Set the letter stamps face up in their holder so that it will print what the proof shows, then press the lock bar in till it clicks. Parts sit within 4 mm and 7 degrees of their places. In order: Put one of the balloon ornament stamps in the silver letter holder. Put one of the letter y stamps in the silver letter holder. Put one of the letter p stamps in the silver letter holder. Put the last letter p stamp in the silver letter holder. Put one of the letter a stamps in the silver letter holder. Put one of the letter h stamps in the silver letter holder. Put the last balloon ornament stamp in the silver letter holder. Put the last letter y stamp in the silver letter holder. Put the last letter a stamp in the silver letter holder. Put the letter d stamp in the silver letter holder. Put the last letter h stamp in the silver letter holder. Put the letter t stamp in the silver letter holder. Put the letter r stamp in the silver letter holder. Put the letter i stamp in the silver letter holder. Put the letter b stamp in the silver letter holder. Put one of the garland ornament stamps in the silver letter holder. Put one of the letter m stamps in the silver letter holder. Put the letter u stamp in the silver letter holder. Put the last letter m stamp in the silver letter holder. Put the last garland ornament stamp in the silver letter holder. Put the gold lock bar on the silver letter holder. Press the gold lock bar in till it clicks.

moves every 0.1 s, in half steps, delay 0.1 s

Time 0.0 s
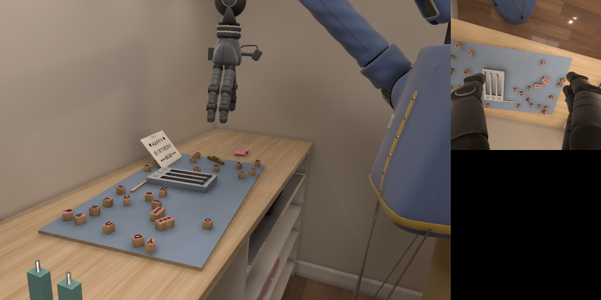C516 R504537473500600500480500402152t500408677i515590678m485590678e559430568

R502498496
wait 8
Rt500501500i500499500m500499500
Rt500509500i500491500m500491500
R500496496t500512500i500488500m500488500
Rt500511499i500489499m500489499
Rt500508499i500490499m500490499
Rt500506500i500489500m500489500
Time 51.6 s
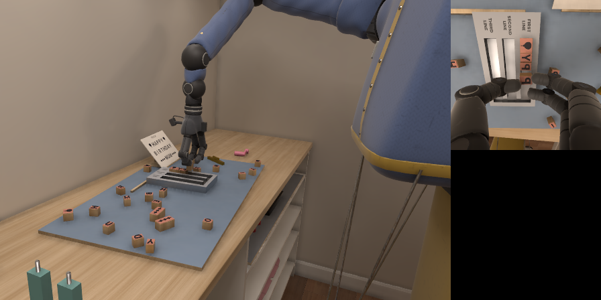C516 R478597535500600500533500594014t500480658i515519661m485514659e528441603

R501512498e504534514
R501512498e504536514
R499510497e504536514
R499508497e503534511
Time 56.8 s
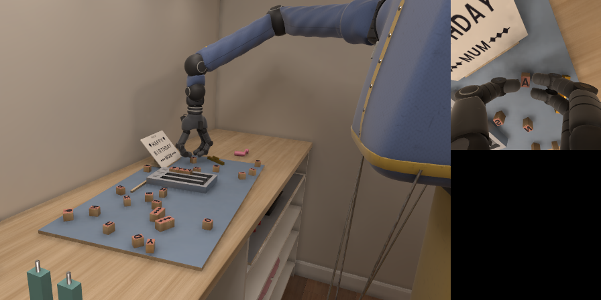C516 R476605583500600500577500564018t500479659i515519660m485519660e558465630

R501500498
hold
hold
hold
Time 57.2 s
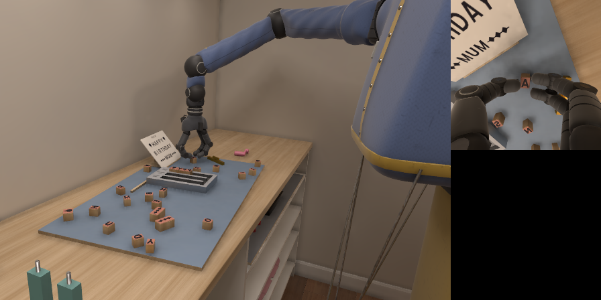C516 R476606583500600500577500564017t500479658i515519660m485519660e558467630

Rt500505500i500496500m500495500
hold
Ri500495500m500495500
Rt500499500i500495500m500500501
Rt500501498i500500499m500499499
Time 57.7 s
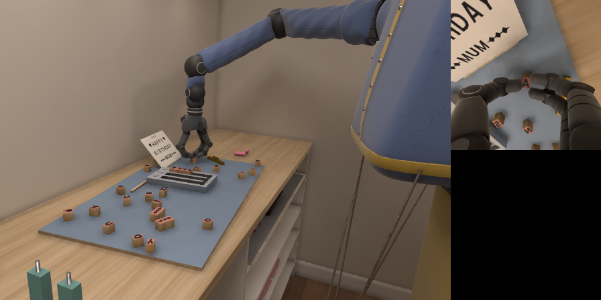C516 R476606583500600500577500564011t500483659i515516660m485516660e559467630

Rt500503497i500499498m500498498
R503492499
R504482497t500504499i500498499m500497499
R503466495499502502500
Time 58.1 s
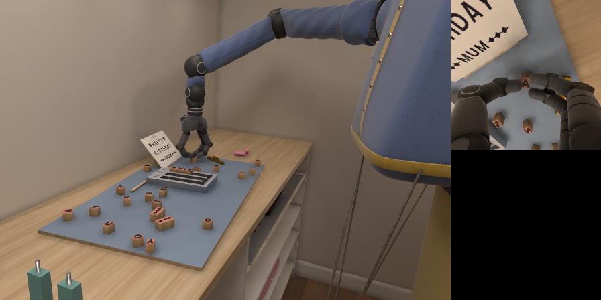C516 R476605583500600500577500564011t500482658i515516659m485516660e559467630

R502446488500504500500
R505436466500520500500i500497499
R507440433500542500500
R510450405501558498500e468490483
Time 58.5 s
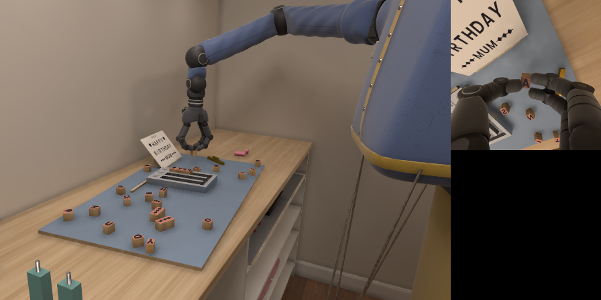C516 R476596580499600500581501559011t500483659i515516660m485516660e561464631

R513466391499566497500e456492476
R512482386498568499500e448502470
R513496387498566499500e446512469
R513506391498562499500
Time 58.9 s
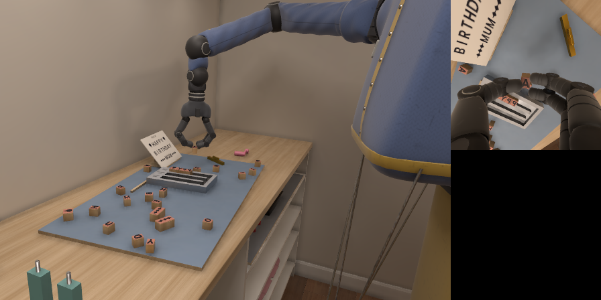C516 R479588559499600500599501515011t500483659i515516660m485516660e552462626

R513514405499556497500
R511522422498542499500
R508526447498520499500
R505522471500508500500
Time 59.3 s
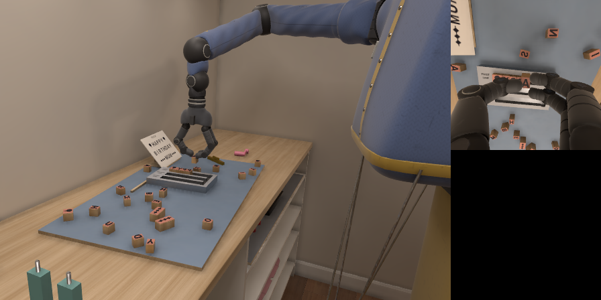C516 R481592538500600500597500474011t500483659i515516660m485516660e540466619

R503514486
R503506495
hold
hold
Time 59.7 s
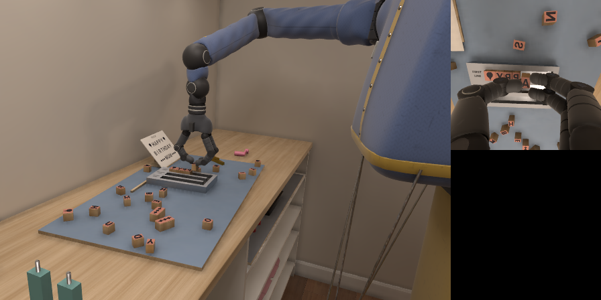C516 R481596534500600500596500471011t500483659i515516660m485516660e537469616

hold
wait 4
R502498496500498500500
R500502496
R500508496500498500500
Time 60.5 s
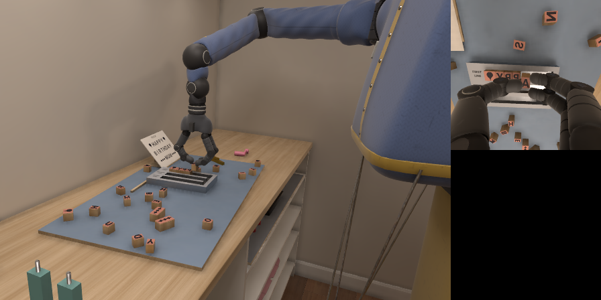C516 R481596534500600500596500471011t500483659i515516660m485516660e537469616

R500510496e498506499
R502510496e498502499
R502510496
R503512499
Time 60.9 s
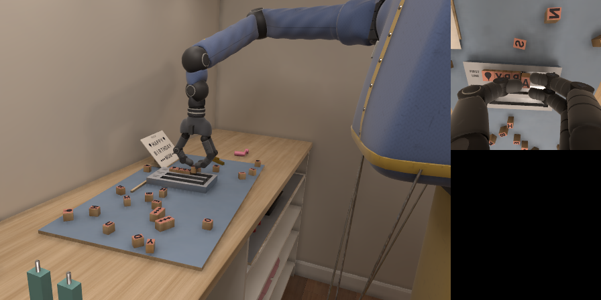C516 R481598534500600500596500472011t500483659i515516660m485516660e536470616

R503514499
R500510500
R496506498
R496500498
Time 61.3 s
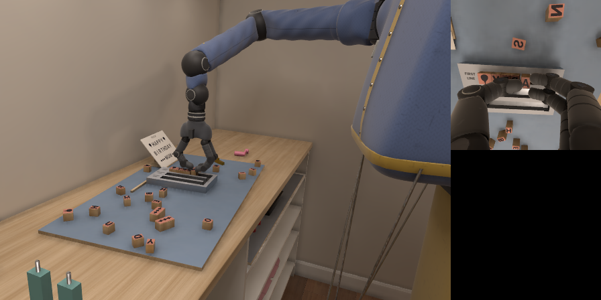C516 R481601534500600500596500472011t500483659i515516660m485516660e536472615

R498498499
hold
hold
Rt500503498i500498499m500498499
Rt500501500i500499500m500499500
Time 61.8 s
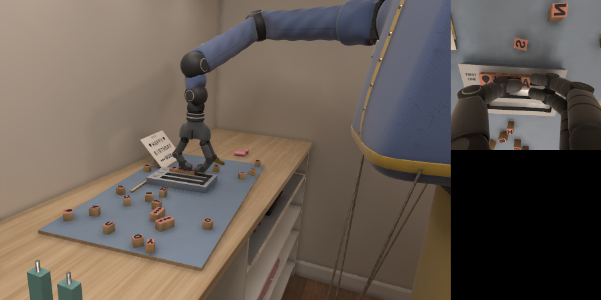C516 R480602534500600500596500472011t500483659i515516660m485516660e536472615

Rt500499500i500501500m500501500
Rt500498500i500502500m500502500
Rt500496500i500504500m500504500
Rt500497500i500503500
Rm500502500
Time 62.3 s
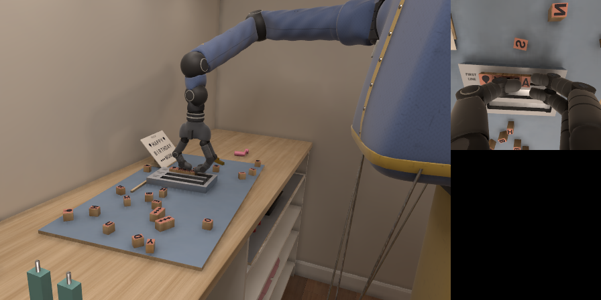C516 R480602534500600500596500472016t500480659i515518660m485518660e536472615

hold
R502496496
R502486496
R500474496
R494458485
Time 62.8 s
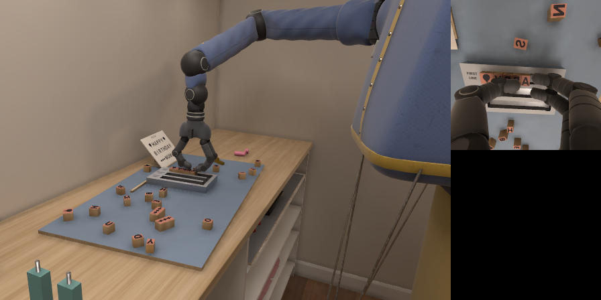C516 R480600534500600500596500472018t500479659i515519660m485519660e536471615

R487446470
R469448440500498500500
R453458411e432478436
R444478397e418488420
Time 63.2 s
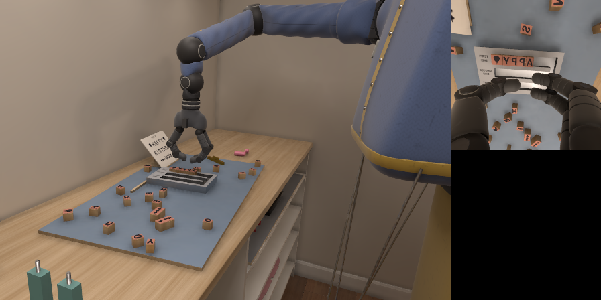C516 R475590525499600500596501473018t500479659i515519660m485519660e531467612

R442492396501498498500e423502420
R446508403500498500500e428514418
R458524418e445524434
R471530444e461526450
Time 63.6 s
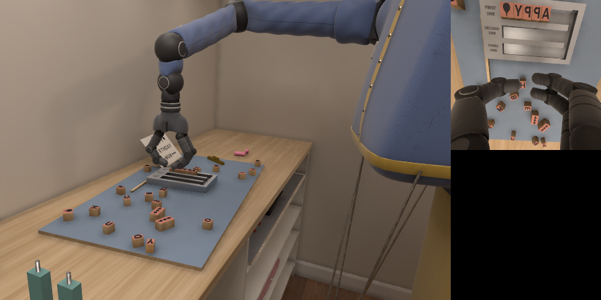C516 R463590504501600500597500474018t500479659i515519660m485519660e514466593

R484534466
R492520485
R501512494
hold
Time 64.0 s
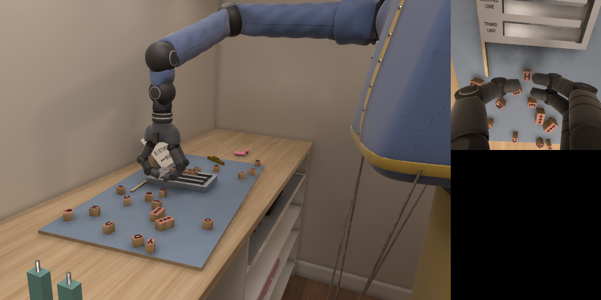C516 R459597497500600500597500474018t500479659i515519660m485519660e508470585

hold
hold
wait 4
R504506497500498500500
R506516497
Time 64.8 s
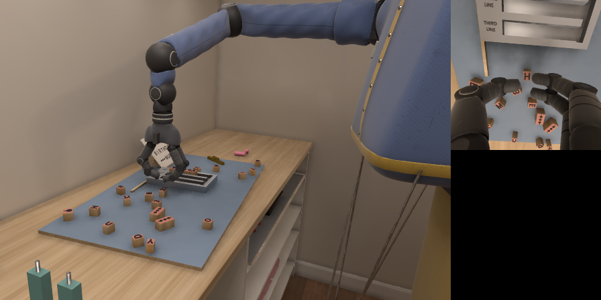C516 R459597497500600500597500474018t500479659i515519660m485519660e508471585

R506524497500498500500
R505528496
R504526497
R503520499
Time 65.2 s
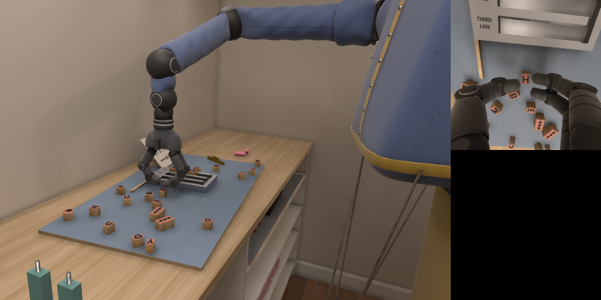C516 R460602497500600500597500475018t500479659i515519660m485519660e507474584

R501512498
R502506496
hold
hold
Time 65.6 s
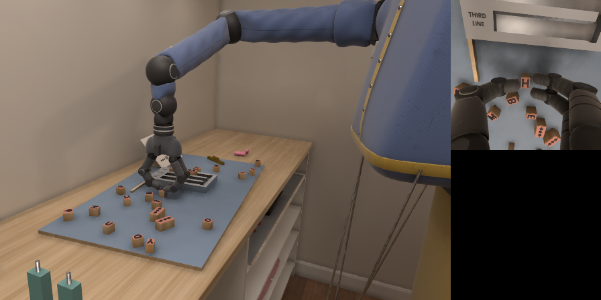C516 R460606497500600500597500475018t500479659i515519660m485519660e507477584

R501498498
hold
Rt500505500i500496500m500495500
Rt500506500i500495500
Ri500495500m500495500
Rt500501500i500495500m500498500
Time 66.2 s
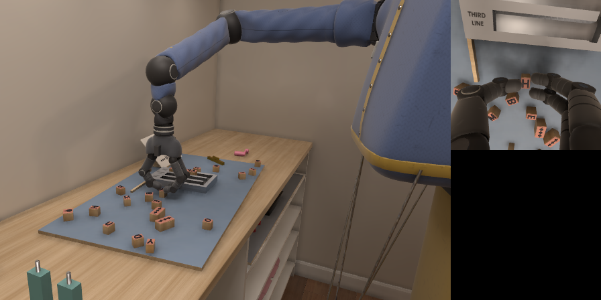C516 R460606497500600500597500475011t500483659i515516660m485516660e507477584

Rt500501498i500499499m500498498
Rt500503497i500498498m500497498
R501498498i500498498
R501486498t500504498i500497499m500496499
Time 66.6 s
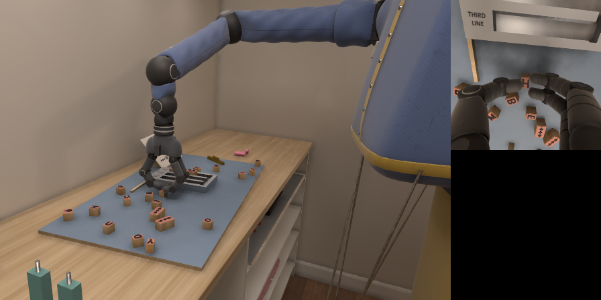C516 R460606497500600500597500475011t500482659i515516660m485515660e507477584

R503472499
R509450505
R516434516i500497498e518456526
R537434545500502500500
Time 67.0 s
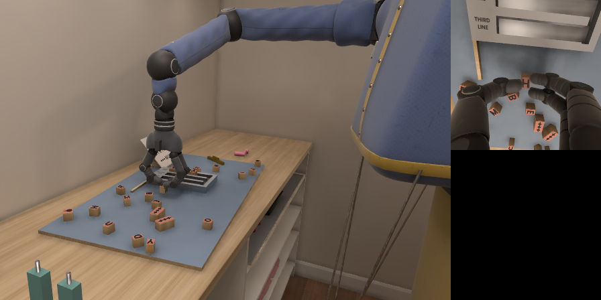C516 R461600498500600500597500475010t500483659i515515661m485515661e508473586

R557444576
R571464595501504498500
R573484601501504498500e584492589
R568504593501504498500e582502580
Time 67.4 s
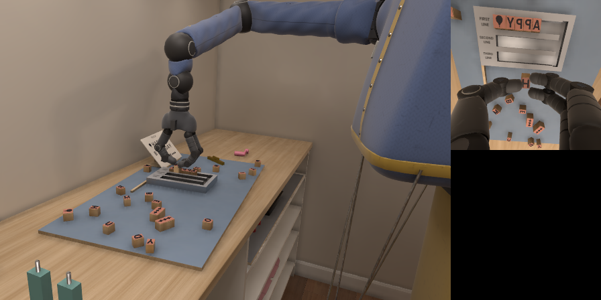C516 R472589512499600500596501474010t500483659i515515660m485515661e521465601

R559516580501504498500e573510567
R544526558e554514547
R528530536e534518530
R514520517e516516513
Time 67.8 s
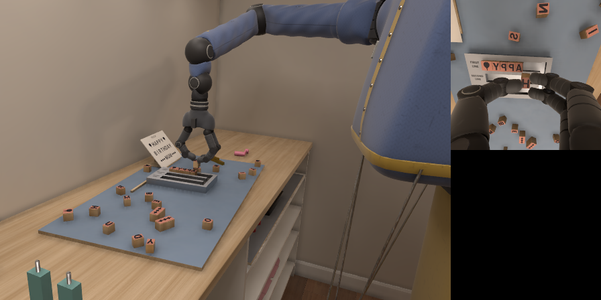C516 R484592530500600500596500471010t500483659i515515660m485515661e536466615

R505510503
R503504499
hold
hold
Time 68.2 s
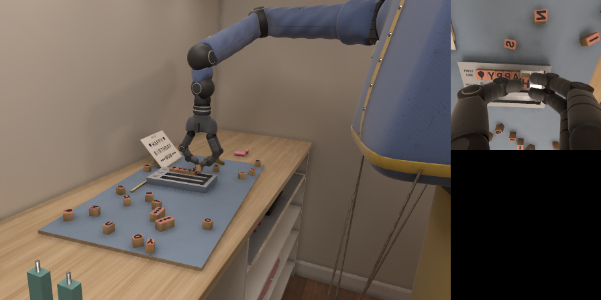C516 R486596533500600500596500471010t500483659i515515660m485515661e538468617

hold
hold
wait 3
R500500496
R500502496500498500500
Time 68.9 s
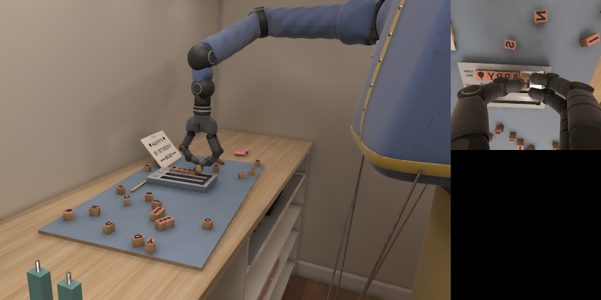C516 R486596533500600500596500471010t500483659i515515660m485515661e538468617

R500506496
R500510496500498500500
R502512496
R501512498
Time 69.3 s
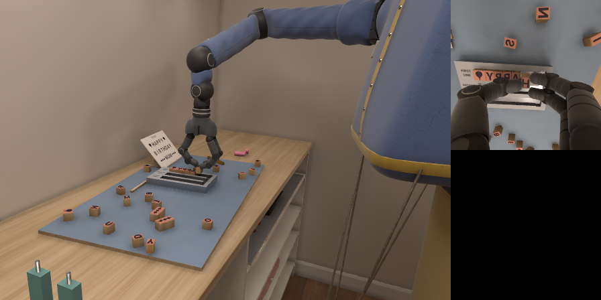C516 R485598532500600500596500473010t500483659i515515660m485515661e537470616

R501512498
R502512496
R501508498
R498504499
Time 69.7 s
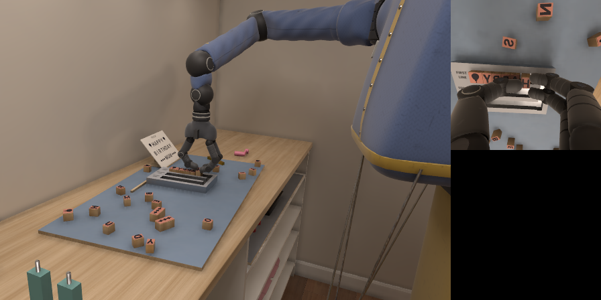C516 R485601532500600500596500473010t500483659i515515660m485515661e537472616

R498502499
R498500499
hold
hold
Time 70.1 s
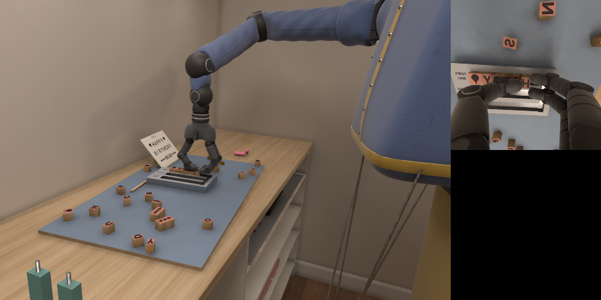C516 R485602533500600500596500473010t500483659i515516660m485515661e537473616

hold
Rt500502499i500498499m500498498
Rt500499500i500499500m500499500
Rt500498500i500502500m500502500
Rt500497500i500503500m500503500
Rt500496500i500505500m500505500
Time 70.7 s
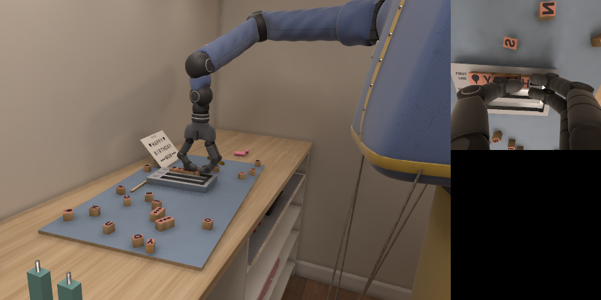C516 R485602533500600500596500473011t500482659i515515660m485515661e537473616

Rt500492501i500507500m500508500
Rt500492501
hold
Rt500496500m500501499
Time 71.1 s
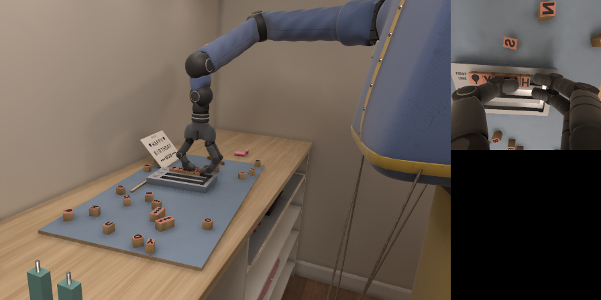C516 R485602533500600500596500473025t500475659i515522660m485523661e537473616

hold
R501492498
R502482496
R494468490t500502500
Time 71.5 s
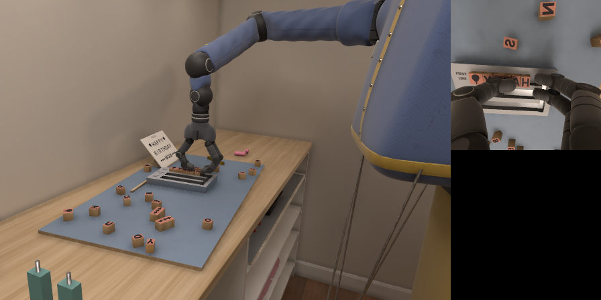C516 R485602533500600500596500473030t500472659i515524660m485524660e537472616

R481456476500502500500t500503500
R460452456500510500500e464476469
R439458435500518500500e441480445
R425468421500526500500e428488431
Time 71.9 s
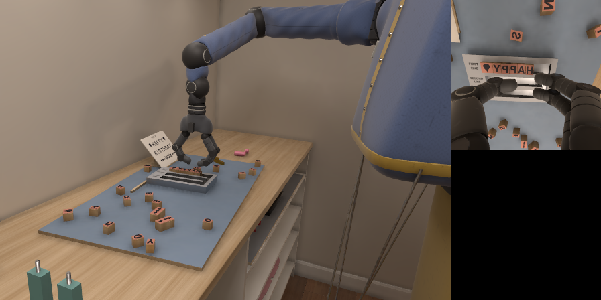C516 R480594528500600500595500469027t500474659i515524660m485524660e533468613

R419476415500532500500e423494420
R415482413500534500500e421474410
R418488412500532500500e427476408
R415484413499532502500e436494413
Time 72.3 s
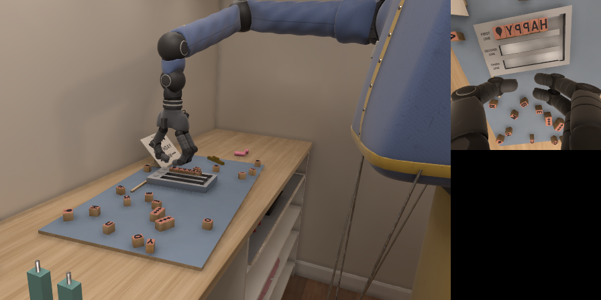C516 R462589510501600500586499449027t500474659i515524660m485524660e516464595

R419492415499534502500e439514410
R417496414501534503500e441494402
R414498410501534503500e443486392
R414498410499534502500e447508392
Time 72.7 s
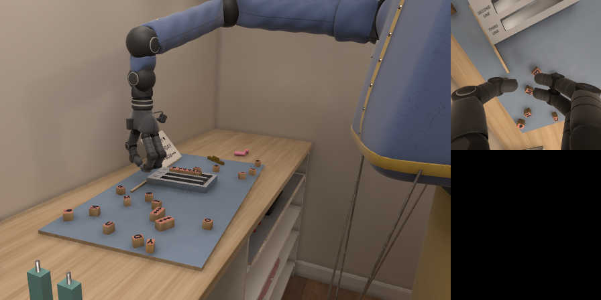C516 R443588492501600500570499429027t500474659i515524660m485524660e501462573

R417502414499534502500e453528397
R416508416501534503500e458532393
R416512416501532503500e461534383
R422516417499528502500
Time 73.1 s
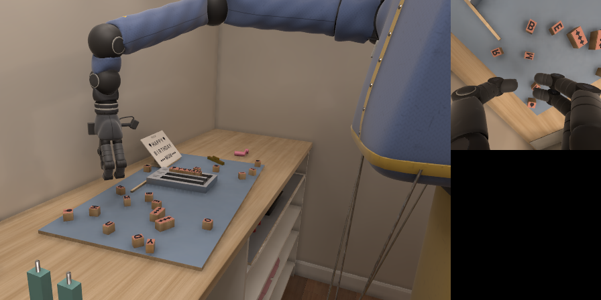C516 R424588473501600500549500413027t500474659i515524660m485524660e491464549

R431518426501522503500
R445526443501514503500
R461528458
R478522477500502504500
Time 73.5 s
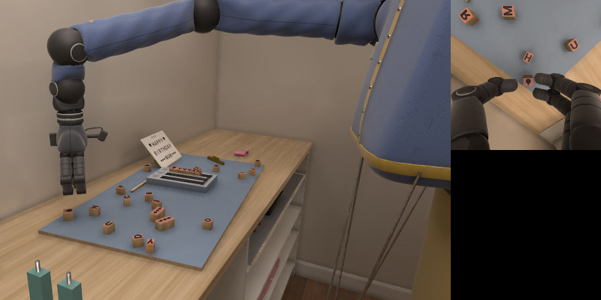C516 R408593457502600500533499406027t500474659i515524660m485524660e485472526

R493514492
R500508500
hold
hold
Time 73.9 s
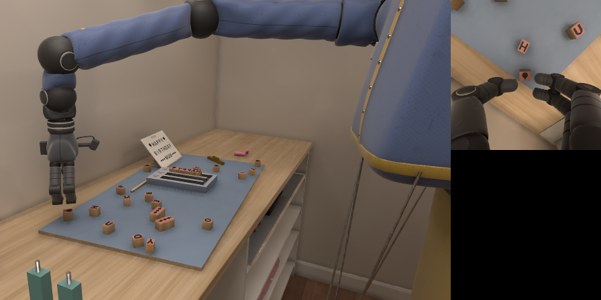C516 R405597454500600500532500405027t500474659i515524660m485524660e484475521

hold
hold
hold
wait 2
R501506498500496500500
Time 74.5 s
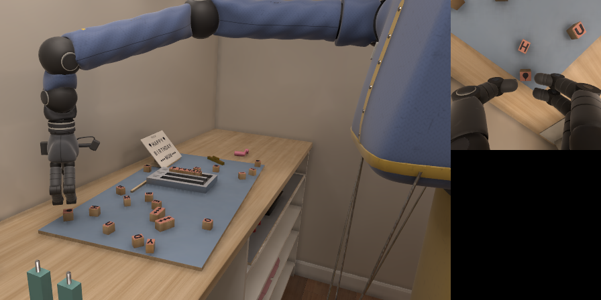C516 R405597454500600500533500405027t500474659i515524660m485524660e484475521

R502514496500492500500
R502524496500490500500
R501526498500492500500
R501526498500494500500
